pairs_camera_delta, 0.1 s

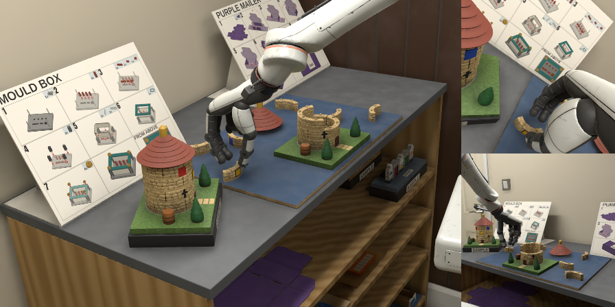R 7 6 1493, 6 90 43, -79 -22 57, 30, tips 21 41 177, 33 92 178, 9 92 178, -14 57 94, -31 55 85. Base. Camera 708, -6 -90 -43

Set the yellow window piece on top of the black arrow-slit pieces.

position x=+2 y=+10 z=+4 rotation rx=+0.0 ry=+0.3 rz=+0.1 grip=-10 thumb thumb_x=+0 thumb_y=+6 thumb_z=+0 index index_x=+0 index_y=-6 index_z=+0 middle middle_x=+0 middle_y=-4 middle_z=+0 ring ring_x=+0 ring_y=+0 ring_z=+0 little little_x=+1 little_y=+0 little_z=+0
